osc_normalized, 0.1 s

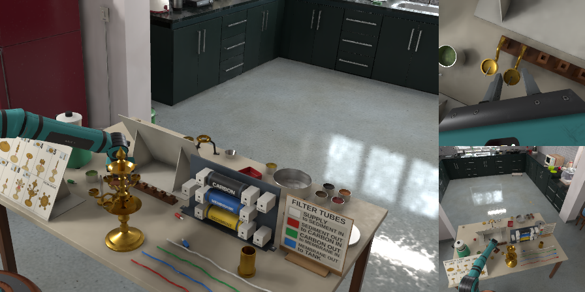R 698 29 72, 26 32 -91, 81 -58 3, 41. Base. Camera -71 -1615 1173, 54 70 -46, 81 -59 5

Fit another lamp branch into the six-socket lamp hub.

[-0.003, -0.002, -0.004, 0.000, 0.000, 0.000, 0.26, 0.000, 0.000, 0.000]
